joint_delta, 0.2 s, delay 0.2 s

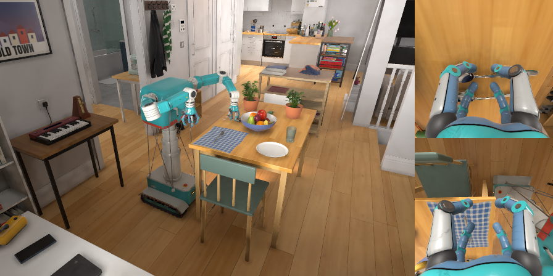R joints 86 68 -56 124 105 -99 -60, 372 -223 196, 0 0 -100, -73 68 0, 55, tips 0 -34 123, 34 0 123, 0 34 123, -34 0 123. L joints 69 82 -76 113 -92 72 -85, 421 373 25, 1 -1 -100, -66 -75 0, 38, tips 0 26 124, 26 0 123, 0 -25 123, -26 0 123. Torso joints 328. Base. Camera 1305 -1603 931, -45 77 -45, 87 50 -1

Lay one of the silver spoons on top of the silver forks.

R500500500500500500500501i500500500m500500500r500500500 L497499499502496497503501t500500500i500500500m500499500r499500500
